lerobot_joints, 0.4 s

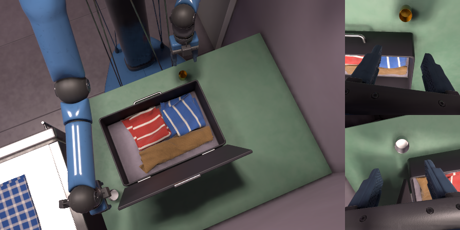R joints 13 31 65 2 -97 -104, 606 -329 209, 0 3 -100, -100 -2 0, 70. L joints -38 -35 134 -7 -86 29, 246 119 203, 24 -4 -97, 15 99 0, 66. Torso joints 842. Base. Camera 672 -101 1339, -21 8 -97, 37 93 0
{"right_j1.pos": 13.0, "right_j2.pos": 31.3, "right_j3.pos": 64.7, "right_j4.pos": 1.9, "right_j5.pos": -96.5, "right_j6.pos": -103.7, "right_grip.pos": 75, "left_j1.pos": -38.2, "left_j2.pos": -35.0, "left_j3.pos": 133.8, "left_j4.pos": -6.8, "left_j5.pos": -86.1, "left_j6.pos": 29.0, "left_grip.pos": 70, "t1.pos": 842.4, "forward.pos": 0.0, "left.pos": 0.0, "turn_left.pos": 0.0}

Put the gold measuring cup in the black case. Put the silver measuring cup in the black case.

{"right_j1.pos": 12.9, "right_j2.pos": 31.1, "right_j3.pos": 65.4, "right_j4.pos": 1.9, "right_j5.pos": -96.9, "right_j6.pos": -103.7, "right_grip.pos": 74, "left_j1.pos": -38.5, "left_j2.pos": -35.0, "left_j3.pos": 134.2, "left_j4.pos": -6.9, "left_j5.pos": -86.6, "left_j6.pos": 29.1, "left_grip.pos": 70, "t1.pos": 836.3, "forward.pos": -0.1, "left.pos": -0.2, "turn_left.pos": 0.0}
